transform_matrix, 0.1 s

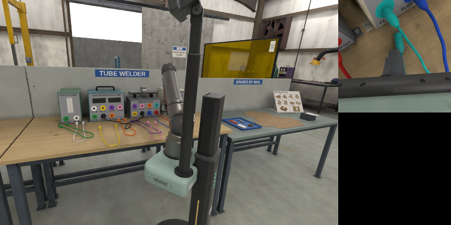R 417 -552 38, 26 -59 -77, -91 -40 0, 0. Base. Camera -348 832 530, 46 -84 -28, -87 -49 5
matrix: 0.311 -0.915 0.258 0.417 -0.703 -0.404 -0.585 -0.552 0.639 0.001 -0.769 0.038; gripper: 0.000
base: 0.000 0.000 0.000

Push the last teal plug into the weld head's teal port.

matrix: 0.311 -0.914 0.259 0.413 -0.702 -0.405 -0.586 -0.566 0.641 0.000 -0.768 0.038
